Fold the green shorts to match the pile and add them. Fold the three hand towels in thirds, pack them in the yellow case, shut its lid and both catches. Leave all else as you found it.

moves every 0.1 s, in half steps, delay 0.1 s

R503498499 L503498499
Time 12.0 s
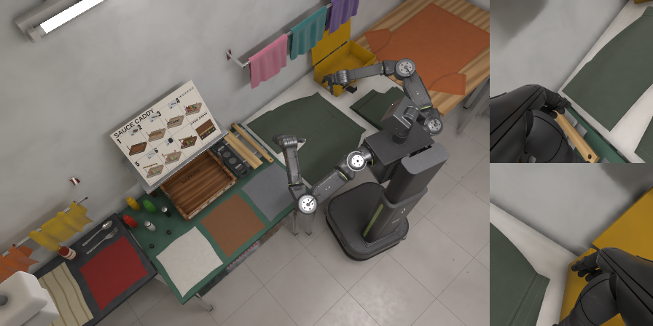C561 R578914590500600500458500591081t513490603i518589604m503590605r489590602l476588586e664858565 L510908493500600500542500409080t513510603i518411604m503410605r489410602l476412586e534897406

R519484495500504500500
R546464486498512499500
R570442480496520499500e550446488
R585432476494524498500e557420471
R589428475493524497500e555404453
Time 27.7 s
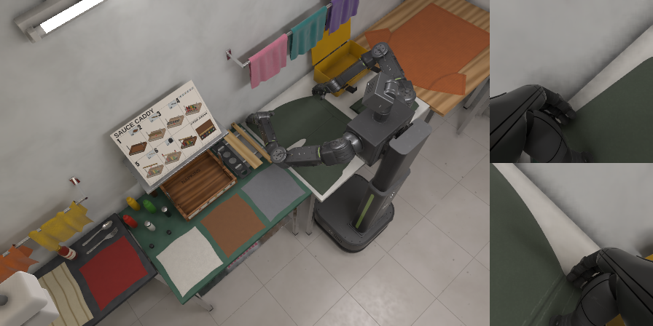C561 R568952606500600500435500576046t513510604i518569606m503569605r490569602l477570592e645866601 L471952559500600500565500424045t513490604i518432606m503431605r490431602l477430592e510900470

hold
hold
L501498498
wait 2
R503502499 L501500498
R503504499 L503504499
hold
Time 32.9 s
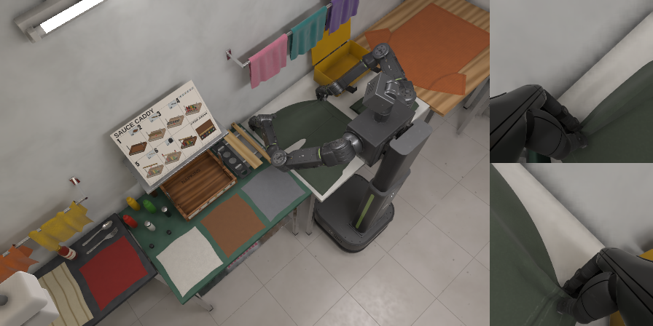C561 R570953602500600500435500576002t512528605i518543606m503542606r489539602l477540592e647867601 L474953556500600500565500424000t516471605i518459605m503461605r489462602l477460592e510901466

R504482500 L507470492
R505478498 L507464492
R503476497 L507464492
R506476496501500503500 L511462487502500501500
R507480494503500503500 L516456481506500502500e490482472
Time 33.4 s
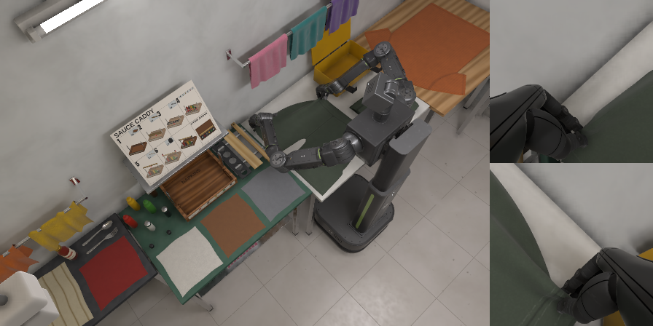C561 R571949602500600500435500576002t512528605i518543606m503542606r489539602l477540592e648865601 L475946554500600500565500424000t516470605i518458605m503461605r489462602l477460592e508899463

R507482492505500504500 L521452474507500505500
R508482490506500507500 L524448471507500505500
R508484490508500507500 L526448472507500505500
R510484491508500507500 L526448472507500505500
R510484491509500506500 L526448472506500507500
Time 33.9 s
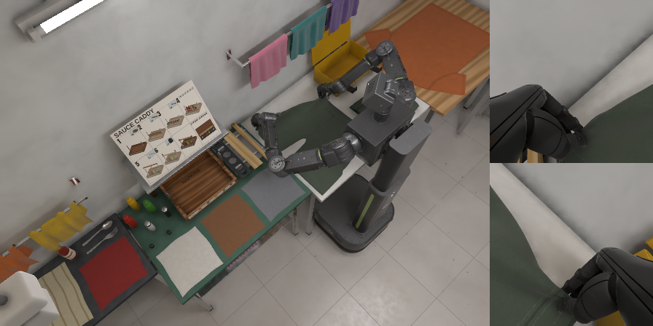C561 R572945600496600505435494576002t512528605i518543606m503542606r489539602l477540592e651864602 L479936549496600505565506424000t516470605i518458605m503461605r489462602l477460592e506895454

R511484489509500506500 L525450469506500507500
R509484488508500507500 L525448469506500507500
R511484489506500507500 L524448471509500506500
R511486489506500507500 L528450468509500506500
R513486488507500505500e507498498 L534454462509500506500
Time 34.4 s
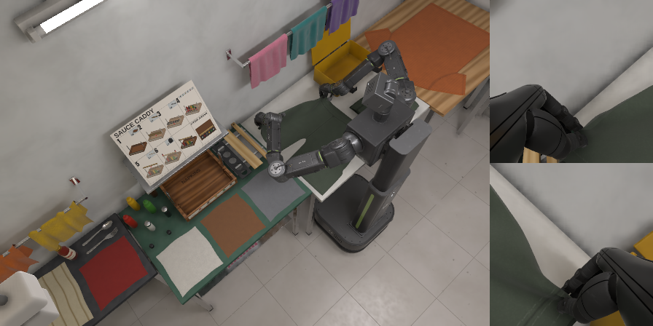C561 R573942599491599510436487575002t512528605i518543606m503542606r489539602l477540592e654864602 L484926543491599510565514425000t516470605i518458605m503461605r489462602l477460592e506892445

R512486485509500506500e506500500 L539456457507500505500
R512486485508500507500e506496500 L540458453507500505500
R512486485508500507500 L541458452506502507500t504458473
R514488486508500507500 L541458452508502507500
R506490474506498507500e473468498 L543458452509500506500
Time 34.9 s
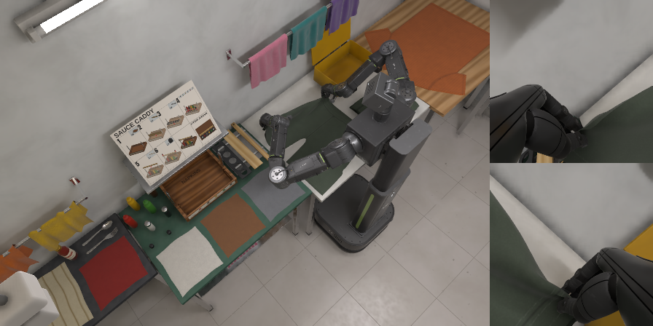C561 R575940596487598515436480574002t512529605i518543606m503542606r489539602l477540592e655864602 L491918535487598515564520426000t516470605i518458605m503461605r489462602l477460592e506888437

R504488474506500507500e415404486 L543458452509500506500e507462451
R509486488507502503500e394376473 L535466460507500505500
R512486503e425400477 L519478473
Re462448483
hold
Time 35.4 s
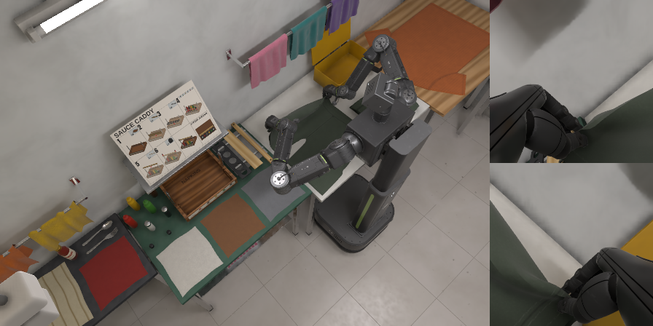C561 R576938594484597519437475574002t512529605i518544606m503542606r489539603l477540592e644849599 L497911528483597520563526427000t516470605i518458605m503461605r489462602l477460592e507881427

hold
hold
hold
hold
hold
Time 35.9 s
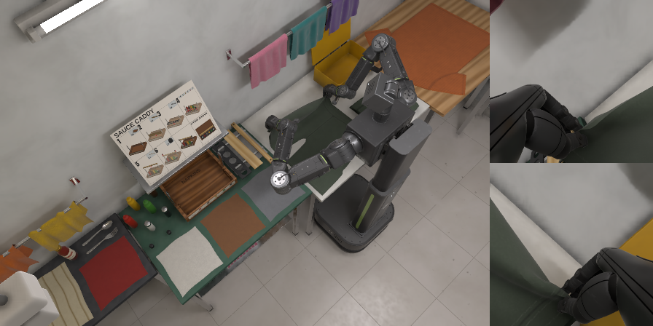C561 R577937594484597519437475574002t512529605i518544606m503542606r489540603l477540592e642847598 L497911528483597520563526427000t516470605i518458605m503461605r489462602l477460592e507881427

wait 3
B497500500
B487500500
B473500500
B459500500
B449500500
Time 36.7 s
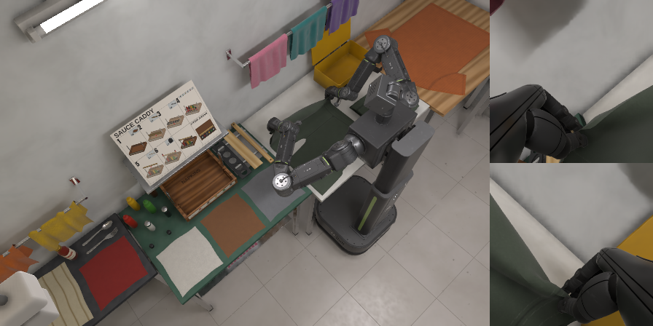C561 R583938587485597519437475574002t512529605i518544606m503542606r489540603l477540592e648846591 L503911521483597519563526426000t516470605i518458605m503461605r489462602l477460592e514880419

B441500500
R502500501 B437500499
L501500503 B436500499
B440500500
B447500500
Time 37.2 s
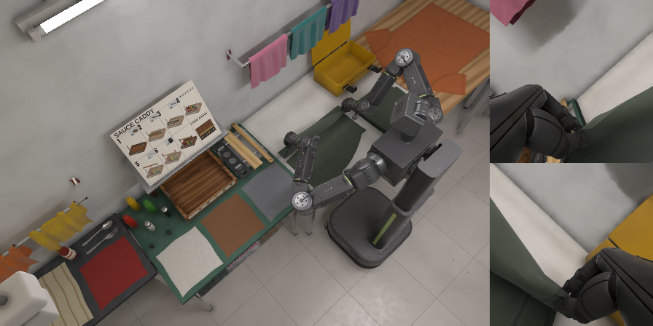C561 R604937562484597519437475574002t512529605i518544606m503542606r489540603l477540592e669847566 L525911496483597520563526426000t516470605i518458605m503461605r489462602l477460592e535881395

B457500500
B469500500
B484500500
hold
hold
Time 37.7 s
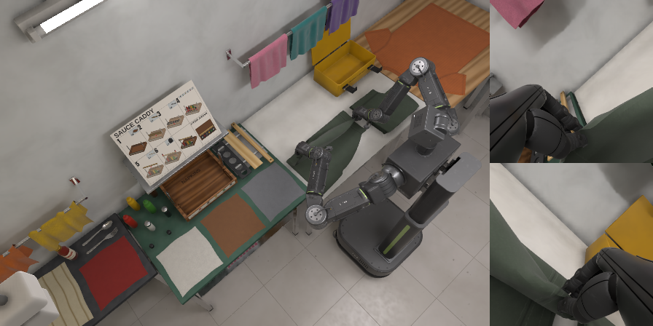C561 R613937552484597520437475574002t512529605i518544606m503542606r489540603l477540592e678847556 L534910485483597520563526426000t516470605i518458605m503461605r489462602l477460592e543881385

hold
hold
hold
hold
hold
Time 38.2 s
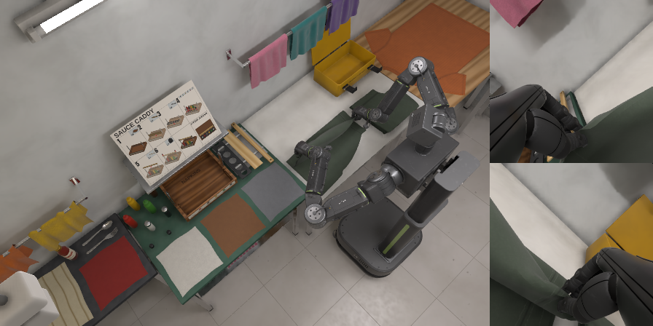C561 R613937552484597519437475574002t512529605i518544606m503542606r489540603l477540592e678847556 L534911486483597520563526426000t516470605i518458605m503461605r489462602l477460592e543881385

hold
hold
hold
hold
hold
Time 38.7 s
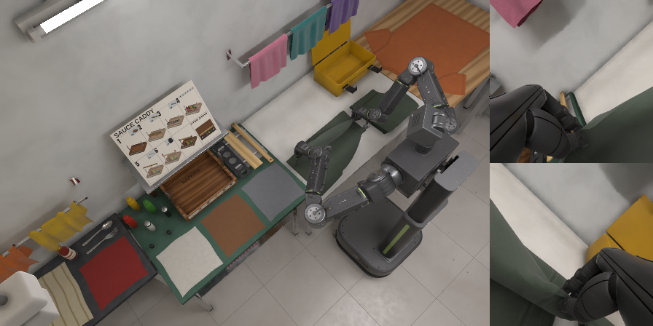C561 R613937552484597519437475574002t512529605i518544606m503542606r489540603l477540592e678847556 L534911486483597520563526426000t516470605i518458605m503461605r489462602l477460592e543881385

R500500500
R498500499 L498498499 B499499500
R494498500 L494498500 B497497500
R491498501 L491498501 B496496500
R488498502 L489496500 B495495500
R484500502 L484498502 B494494500
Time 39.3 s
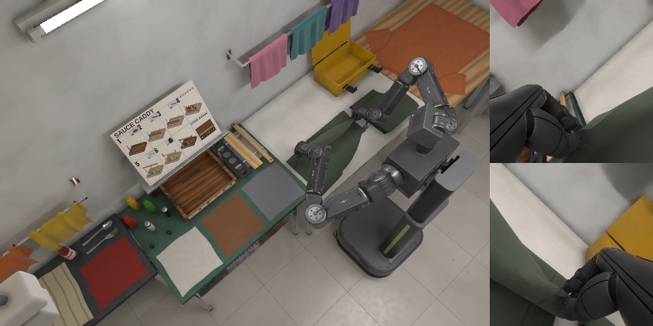C561 R613937552484597519438475574002t512529605i518544606m503542606r489540603l477540592e679847556 L534911486483597520563526426000t516470605i518458605m503461605r489462602l477460592e545881385

R478500502 L478498502 B493493500
R476498501 L475498503 B492492500
R473498502 L471498502 B491491500
R471498502 L470498501 B490490500
R469498503 L467498502 B489490500
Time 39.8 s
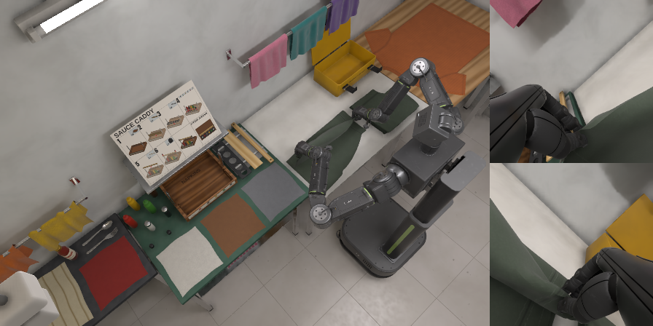C561 R613938552484597519437475574002t512529605i518544606m503542606r489540603l477540592e681847554 L534911486483597520563526426000t516470605i518458605m503461605r489462602l477460592e552880384

R464498503 L464498503 B489489500
R462498502 L464496503 B489489500
R462498504 L462496504 B488488500
R460500503 L460498503 B487488500
R460498503 L461498502 B488488500
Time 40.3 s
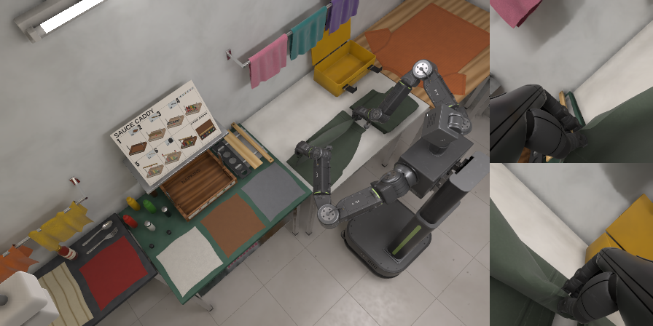C561 R614938552485597519437475574002t512529605i518544606m503542606r489540603l477540592e682848552 L534911486484597520563525426000t516470605i518458605m503461605r489462602l477460592e558880384

R460498503 L462498502 B488488500
R462498504 L460498503 B488488500
R462498504 L462498504 B488489500
R464498503 L464496503 B489489500
R465498501 L464496503 B489489500
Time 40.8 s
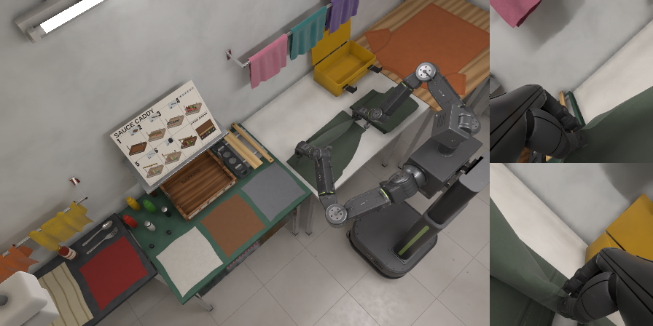C561 R614938552485597519437475574002t512529605i518544606m503542606r489540603l477540592e686849549 L535911486484597520563525426000t516470605i518458605m503461605r489462602l477460592e568881385

R469498503 L467496502 B490490500
R471498502 L471496503 B491491500
R473498502 L473498502 B492492500
R475498503 L476498501 B493493500
R480498503 L480498501 B494494500
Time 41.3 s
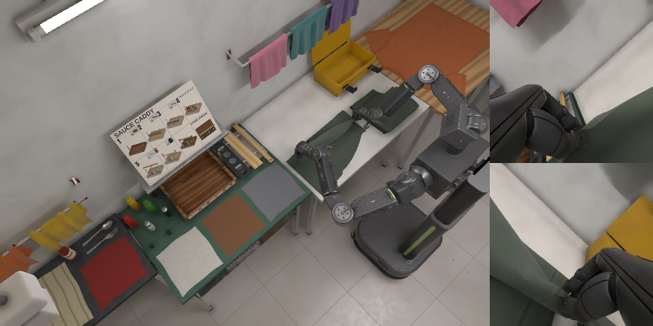C561 R614938552485597519437475574002t512529605i518544606m503542606r489540603l477540592e688850546 L534911486484597520563526426000t516470605i518458605m503461605r489462602l477460592e574882387

R484498502 L485498500 B495495500
R489498500 L488498502 B496496500
R494498500 B497498500
L496496500
R500500500
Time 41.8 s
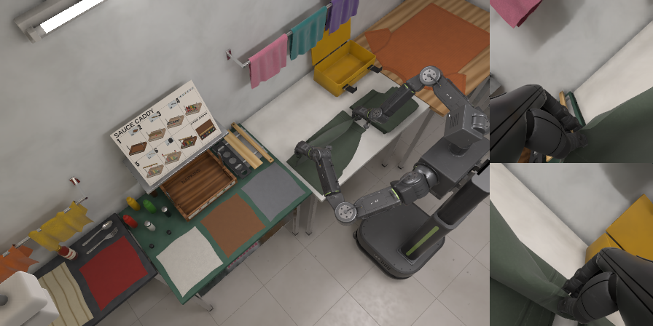C561 R613937552484597519437475574002t512529605i518544606m503542606r489540603l477540592e689851545 L534911486483597520563526426000t516470605i518458605m503461605r489462602l477460592e576882387

L501498498
hold
hold
hold
hold
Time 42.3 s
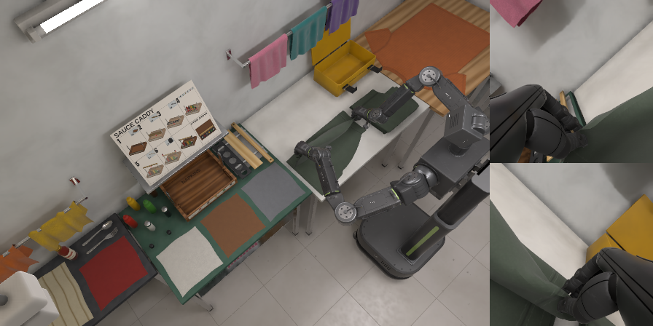C561 R613938552484597519437475574002t512529605i518544606m503542606r489540603l477540592e689851545 L534911486483597520563526426000t516470605i518458605m503461605r489462602l477460592e576882387

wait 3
L505498498
R505502498501500503500 L513506488503500503500
R506504496503500503500e506516507 L520516476507500505500
R509506495505500504500e511526511 L528522468508500507500
R509506493505500504500e511528511 L531524465510500508500
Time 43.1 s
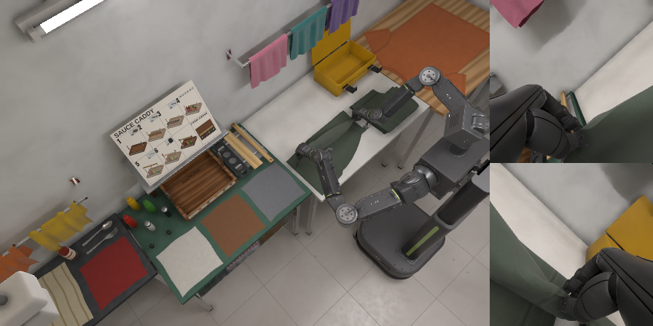C561 R613938552483596521438473574002t512529605i518544606m503542606r489540603l477540592e689853546 L536913483481596522562529427000t516470605i518458605m503461605r489462602l477460592e577881383

R509508495505500504500e513530511 L533524466510500508500
R509508495505500504500e515532512 L533524466510500508500
R509508495505498504500e515532512 L534526464509500506500
R509508495504500506500e512528509 L534526464509500506500
R509508495504500506500e507520505 L534526464508500507500
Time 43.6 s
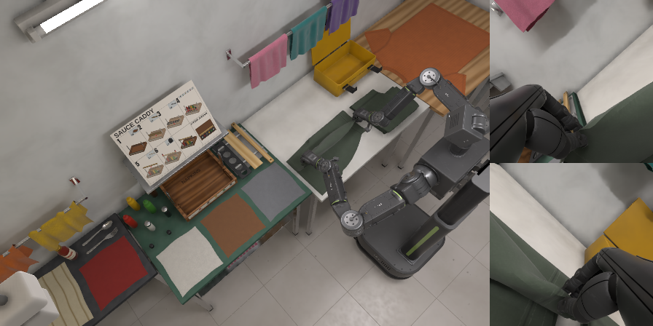C561 R614940551480595524438469572002t512529605i518544606m503542606r489540603l477540592e692859548 L542919476476593528561537430000t516470605i518458605m503461605r489462602l477460592e581876373

R509508495504500506500t507543473e505520504 L531528465510500508500
R509510495e502514501 L528532468510500508500
R508510497505500504500 L527538470510500508500
R507514498 L526546474510500508500
R505510498505500504500 L524544473510500508500
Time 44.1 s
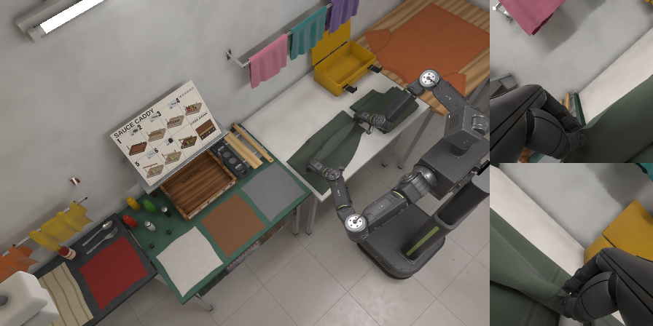C561 R615942550477594526439465571002t512529605i518544606m503543606r489540603l477540592e693862548 L547926470470589535558546433000t516470605i518458605m503461604r489462602l477460592e584873368

R505512498 L526546474510500508500
R506512496503500503500 L526546474510500508500
R503512497503500503500e489506496 L525548475510500508500
R504512495503500503500e478496489 L523548475510502508500
R504512495503500503500e470486484 L523546475510500508500
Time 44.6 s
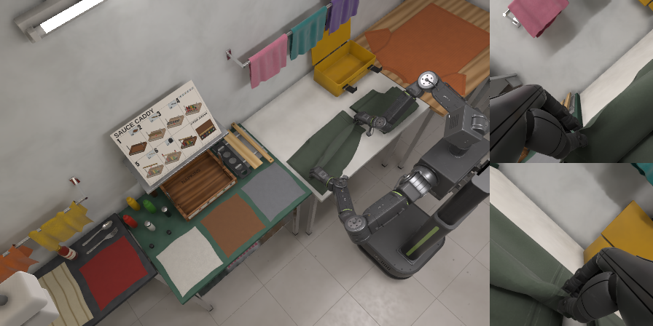C561 R616945549475593528440462570002t512529605i518544606m503543606r489540603l477540592e691863548 L551936465465584541555554436000t516470605i518458605m503461604r489462602l477460592e585873367

R506512496504500501500e465480480 L523548475510500508500
R505512498504500501500e462480476 L523546475510500508500
R507510498504500501500e466482478 L522544477510500508500
Re476488484 L517530483
hold
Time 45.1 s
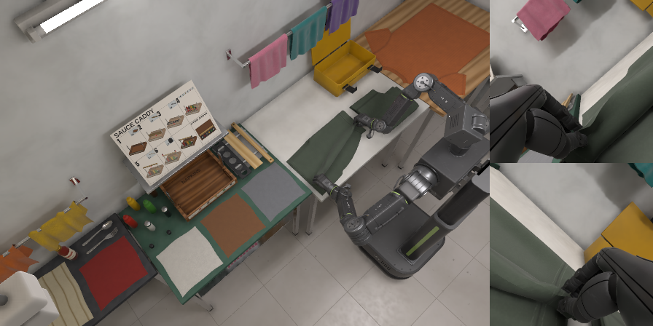C561 R616948549474592530440460569002t512529605i518544606m503543606r489540603l477540592e685860544 L555945460460579546552561440000t516470605i518458605m503461604r489462602l477460592e586878367

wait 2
L503498499
hold
Rt506539477i497477488m501489493r500501500l499502501 Lt503462477i497522488m501507495r500497501l499498501
Rt503518492i499497498m500504498r499513501l496512502 L503496497t499482492i499502498m500492500r499490502l496488502
R503496499t501490500i500517501m499517500r499525501l498524501e507506505 L505494498t497510500i500479502m499475502r499473501l498476501
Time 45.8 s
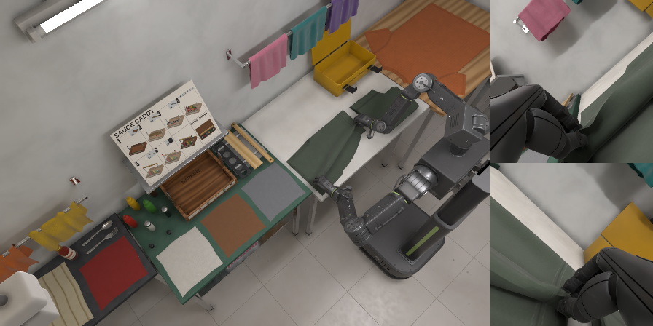C561 R616948549474592531440460569002t512530605i518544606m505544606r489542603l476541593e684859543 L556946460460579547552561440000t516470605i518458606m505460605r489460602l476459593e586878367

Rt500479500i499522499m499524499r499525499l501528499e513512510 L505494498498500499500t496522500i500474500m499476501r499475500l500475500
R505494498498500499500t500474500i499521498m500522498r501516498l502518498 L505494498t497528500i499479498m499482499r501483499
Rt500484500i500514498m500512499r502508498l502509498e515510510 L503492497t499516500i500488498m500489499r501490499l501491499
R505494498498500499500t500495500i500506500m500504500l501504499 L503492497498500499500t500505500m499494500l502495498
Rr501502500e510508506 Li500498500
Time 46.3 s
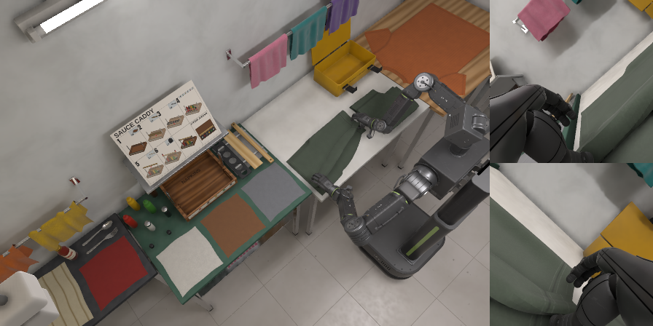C561 R617947549475592530440461570050t513508604i517570605m503570605r489569602l476570592e687861545 L556945459461580546552561440048t513492604i518431605m504431605r489432603l475431593e586877366

R503494497498500499500i500499500 L504494500l501498499
R503494497i500499500 L505494498498500499500
R503494497498500499500 L505492498
R505494498498500499500 L503492497
hold
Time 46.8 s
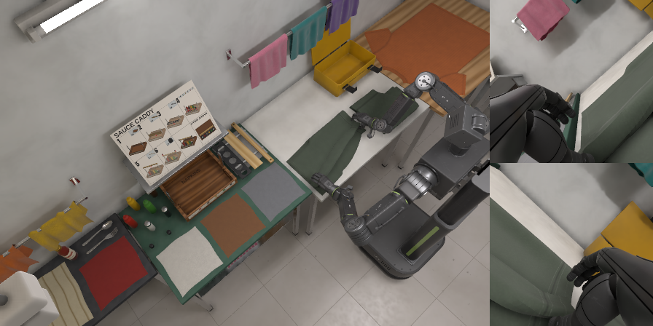C561 R617946548475592529440462570049t513508605i517570605m503570605r490570602l477572592e688861546 L557944459461580545552559439049t513492605i517430605m503430605r489430603l477428592e586876366

L503494499
hold
hold
hold
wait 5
R505480498497500497500 L503482497494500493500
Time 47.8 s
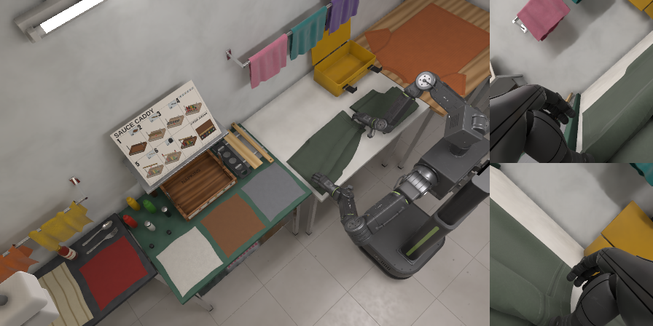C561 R617946548475593529440462570049t513508605i517570605m503570605r490570602l477572592e688860546 L557943459461581545553559439049t513492605i517430605m503430605r489430603l477428592e586875366

R509462495494500493500 L506466496489500489500
R509448493490500492500e519456506 L507450494484500487500
R510444491488500491500e532466513 L509448495484500487500
R509444493488500491500e535472514 L509446495482502486500
R509442493488500491500e534470511 L507446494483502484500
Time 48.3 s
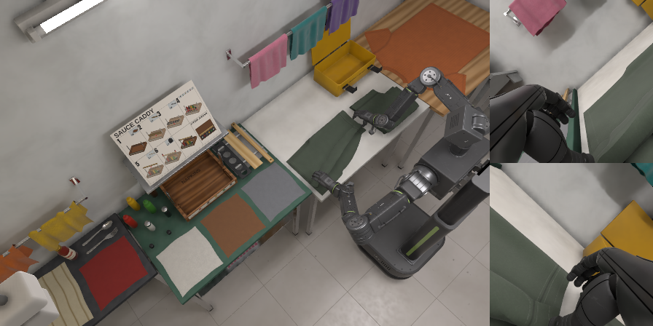C561 R619937546481595523438470572049t513508605i517570605m503570605r490570602l477572592e693853548 L558935457468588537557548434049t513492605i517430605m503430605r489430603l477428592e586864365

R510442491488500491500e528460505 L506446496481500484500
R511442487487500490500e522450498 L503444499479500483500
R512442485487500489500 L502442501479500483500
R512442485485500488500 L502442501478500480500
R514440486485500488500 L502442501478500480500
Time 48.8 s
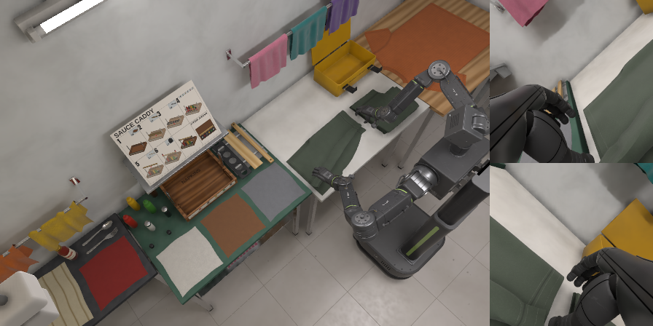C561 R621925544488598514436481575049t513508605i517570605m503570605r490570602l477572592e698843548 L558924456480595523562530428049t513492605i517430605m503430605r489430603l477428592e587852364

R514442486485500488500 L502444501478500480500
R517442485485500488500 L504444501478502480500e506398543
R515442484485500488500 L504444501478500480500
R515442484485500488500 L503444503478500480500
R514444486487500489500 L502446505480500481500
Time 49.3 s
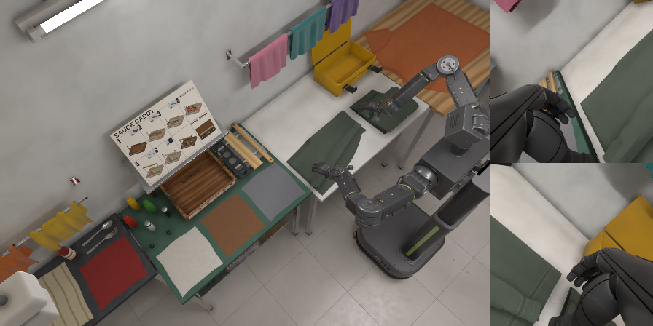C561 R623914541496600505435493576049t513508605i517570605m503570605r490570602l477572592e702836546 L558914456492599508565511425049t513492605i517430605m503430605r489430603l477428592e588836370

R510460491 L502460505486500486500
R506478496495498496500 L503476503
R503492497 L502490501497500497500
hold
hold
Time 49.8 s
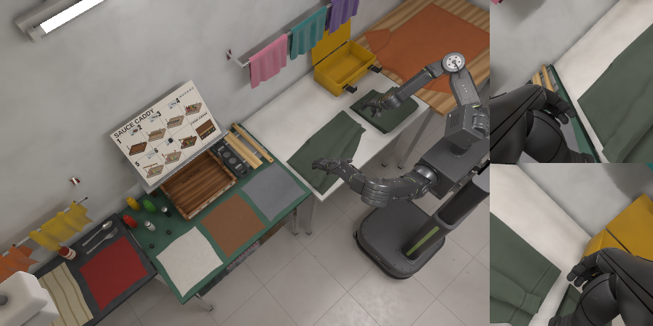C561 R625908539500600500435500576049t513508605i517570605m503570605r490570602l477572592e705831545 L558908457500600500565500424049t513492605i517430605m503430605r489430603l477428592e594817384

hold
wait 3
L504500500
hold
hold
L504498500
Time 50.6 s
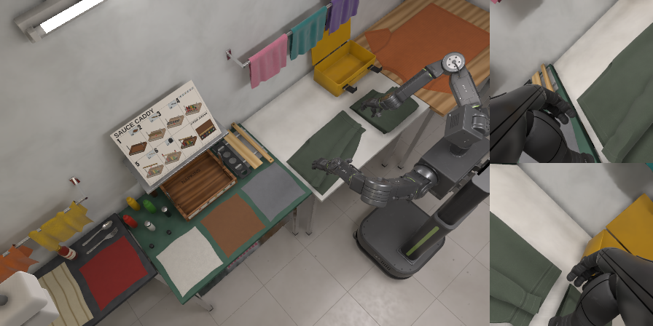C561 R625908539500600500435500576049t513508605i517570605m503570605r490570602l477572592e705831545 L559908457500600500565500424049t513492605i517430605m503430605r489430603l477428592e593817384

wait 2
R484518498t500505500i500495500m500495500r500495500l500495500 L504518517500496500500t500495500i500506500m500505500r500505500l500505500
R464538494 L502538533500494500500
R447554492t500505500i500495500m500495500r500495500l500495500 L501554548500490500500t500495500m500505500r500505500l500505500
R441560492t500504500i500495500m500495500r500495500l500495500 L496558552502490501500t500496500i500505500m500505500r500506500l500505500
R441560492t500504500i500495500m500495500r500495500l500495500 L498558553502488501500t500496500m500505500r500506500l500505500e446566543
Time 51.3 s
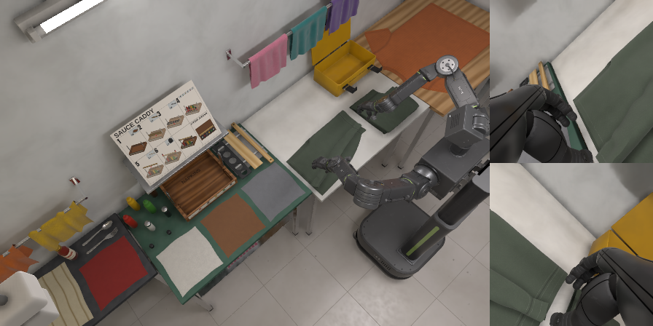C561 R619914538501600500435500576039t513513605i517564606m503565605r490565602l477566592e699834545 L559915462501600499568499426039t513487605i517436605m503435605r489435603l477434592e587824385

R444558491t500504500i500494500m500495500r500495500l500495500 L503558553502490501500t500496500i500504500m500505500r500506500l500505500
R445558491t500504500i500494500m500495500r500495500l500495500e445572493 L505558553502490501500t500496500i500504500m500505500r500506500l500505500
R444558491t500504500i500494500m500495500r500495500l500495500e451592498 L504558555502490501500t500495500i500504500m500505500r500506500l500505500
R444560491t500505500i500494500m500495500r500495500l500495500e461608502 L502558555502490501500t500495500i500504500m500505500r500506499l500505500
R444560491t500505500i500494500m500495500r500495500l500495500e455596489 L502558555502490501500t500495500i500504500m500505500r500506499l500505500
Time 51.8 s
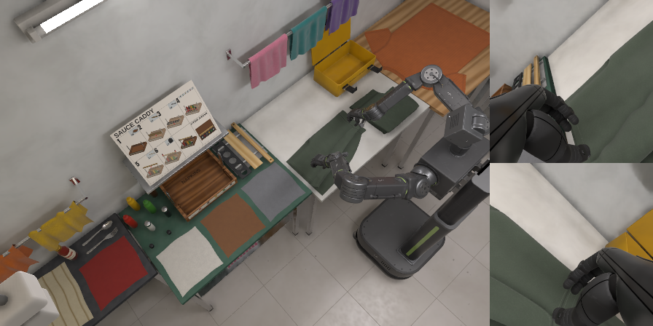C561 R605928536501600500434501576023t513520605i517554606m504556605r490556602l476557592e685851543 L558928474501600499574499432023t513480605i517443605m503444605r489446602l476443592e576837399

R443560492t500505500i500494500m500495500r500495500l500495500e451580476 L502560555502490501500t500495500i500504500m500505500r500506500l500505500
R444560491t500505500i500494500m500495500r500495500l500495500e447566466 L505560553502490501500t500495500i500504501m500506500r500505500l500505500
R442560490t500505500i500494500m500495500r500495500l500495500 L503558553502490501500t500494500i500504501m500506500r500505500l501505500
R445558491t500505500i500493500m500495500r500495500l501495500 L503556551502490501500t500494500i500505500m500506500r500505500l501505500
R462548493t500505500m500495500r500495500l501494500 L504546538t499494500i500507500m500506500r500505500l500505500e496532565
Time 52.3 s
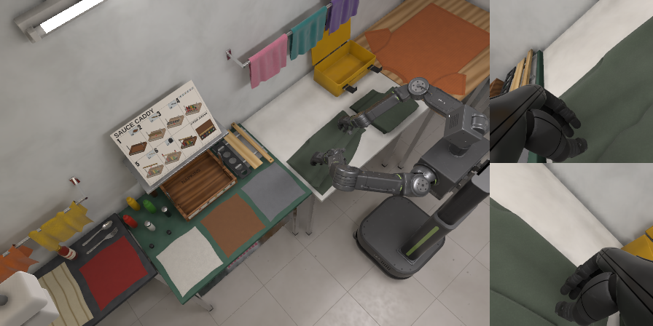C561 R593940534501600500435501576009t513527605i517546606m504549605r490549602l476550592e677863538 L558940484501600500578499437010t513473605i517448606m503452606r489453602l477450592e573844412

R482534497t499505500m500495500r500495500l500495500 L505536521t499494500i500507500m500506500l500505500e500518549
R496526499t499506500m500495500r500495500l500496500 L503526508t500494499i500507499l500504500e503504540
R503522499t500506500 L504522501t501494498m500502499e506498539
R503522499t501505498i500497499m500498499 L504522500t502482492i499511495m501505497e509494542
R502522501t502518492i499490496m500495497 L502522501t503478490i499513495m501506497e511492548
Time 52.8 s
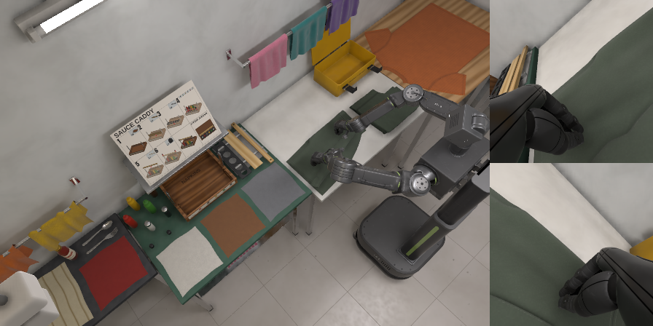C561 R589948534500600500435500576000t512534605i517543606m504542605r490542602l477544592e672870533 L558948488500600500579500439000t512464604i517457605m503459605r489458602l477456592e573847424

R504524501t503521490i499488495m500494497 L502522501t502488495i500508497m500503498e513492548
R504522500t502512496i499492497m500497499 L501520498t501499500i501503499m499500500e515492549
R504514500t501502500i500497499m501500500 L503514497e511494537
Rt501501500i500497499m501500500 Lt500500499m500501500e507496524
Rt501502499 L503500499
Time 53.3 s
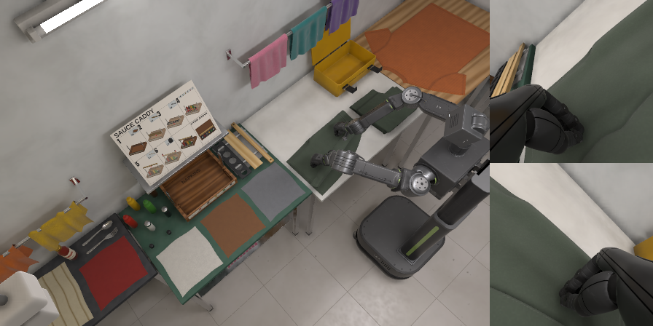C561 R590952534500600500435500576000t512535604i518542606m504541605r490542602l477544592e671873532 L558952488500600501579500439000t512464604i519457606m503459605r489458602l477456592e575845432

Rt500502499m500499500 Lt501491497i499506498m501503499r500504500l500504500
Rt500503498i500498499 Lt503476488i498514493m501507496
Lt506464477i497522488m501511494
R506498496 L507498498t507465475i497523487m501511493
R514498491 L514498493t507468476e496506490
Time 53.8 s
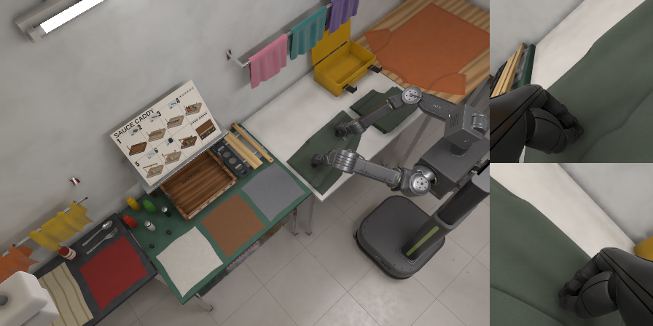C561 R590952534500600500435500576000t512534604i518540605m504541605r490542602l477544592e671873532 L558952488500600500579500439000t512458602i518459605m504459605r489461602l477460592e576845432

R520498487 L520498487t507469477e494506483
R526498484 L524498482e493508480
R526498482 L524498482e494506483
R526498482 L524498482e495504485
R526498482t501511496i500495498m500498499r500496500l500496500 L524498484e496504488
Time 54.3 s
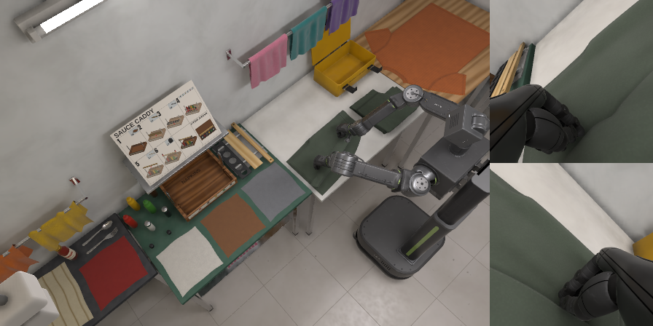C561 R593952531500600500435500576000t512534604i518540605m504541605r490542602l477544592e673872534 L562952485500600500579500439000t512457601i518460604m504459605r489462602l477460592e575846429

R526498482500502500500t504526487i498486493m500494496 L524498482
R527498481t507537475i497479487m501490493 L524498482
R525500480t508536475i496479487m501490494 L524498482e495508485
R524500482t508532477i497481488 L526498482e494510483
R526500482t508531478i497481488 L524498482e495510485
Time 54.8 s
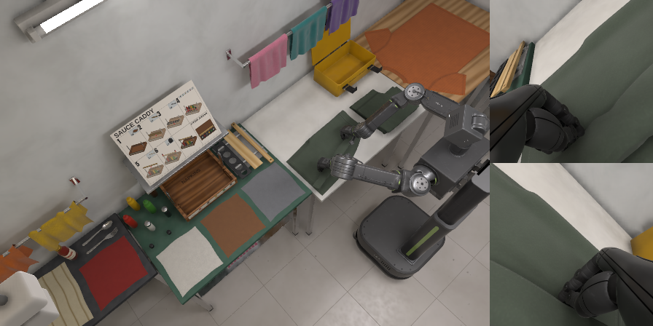C561 R599952527500600500435499576000t511542601i518537604m503542605r490538602l477540592e675870536 L567952481500600500579500439000t512457601i518460604m504459605r489462602l477460592e573847424

R526498482 L524500482e495508485
R526498482 L524498484
R521498485 L522498487
Rm501488493 L514498491
hold
